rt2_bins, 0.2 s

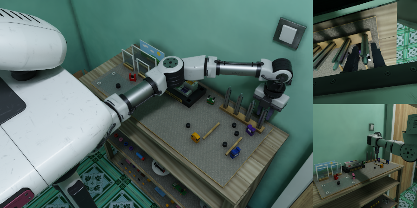R 818 -318 109, 0 -1 -100, 0 -100 1, 28. Base. Camera 65 -507 946, 45 48 -75, 70 -72 -4

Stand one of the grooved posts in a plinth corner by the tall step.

0 128 129 125 128 128 128 190 128 128 128
